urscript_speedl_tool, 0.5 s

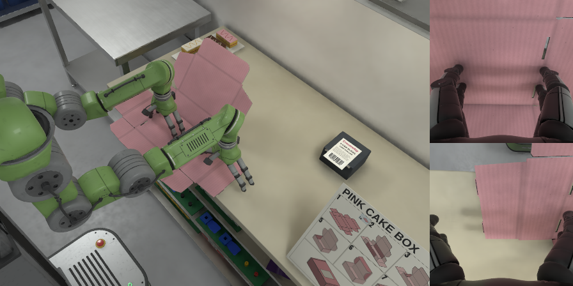R 58 1045 695, 0 100 1, -70 -1 71, 126, tips 19 -101 127, 18 101 130, -18 103 128, -18 -103 129. L -157 1063 907, 0 100 0, -70 0 72, 126, tips 18 73 147, 18 -73 147, -18 -74 147, -18 74 146. Base. Camera 1958, 2 79 61, 100 -2 0

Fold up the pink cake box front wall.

speedl(in_tool([0.171, 0.106, -0.001, 0.00, 0.17, 0.00]), a=5) # right
rq_move(0) # right
set_thumb([0.000, 0.000, 0.000]) # right
set_index([0.000, 0.000, 0.000]) # right
set_middle([0.000, 0.000, 0.000]) # right
set_ring([0.000, 0.000, 0.000]) # right
speedl(in_tool([-0.019, 0.006, -0.049, 0.00, 0.00, -0.03]), a=5) # left
rq_move(30) # left
set_thumb([0.002, 0.005, -0.001]) # left
set_index([0.000, -0.007, -0.001]) # left
set_middle([0.000, -0.005, -0.003]) # left
set_ring([0.000, 0.004, 0.000]) # left
set_base([0.000, 0.000, 0.000])
